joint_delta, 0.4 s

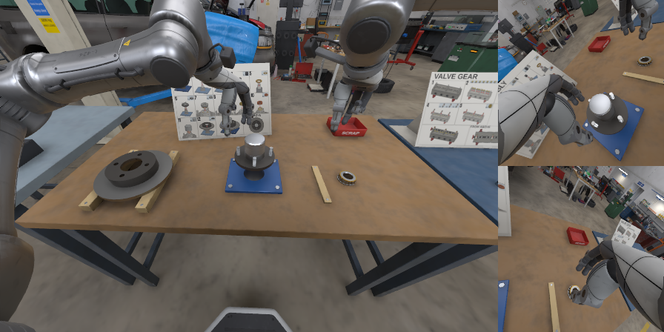R joints 117 70 -86 110 -94 99 -81, 543 -216 210, 0 0 -100, 77 -64 0, 41, tips 14 22 134, 26 80 135, 7 80 135, -11 44 71. L joints 91 58 -55 127 84 -80 65, 546 46 195, -9 -5 -99, -87 49 6, 66, tips 12 -10 134, 26 -92 136, 7 -92 135, -11 -43 71. Torso joints 529. Base. Camera 139 3 415, 74 2 -67, 3 -100 0

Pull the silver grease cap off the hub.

R500499500500501501501501t500500500i500500500m500500500r500500500 L471429455511389534446499t500500500i500500500m500500500r500500500
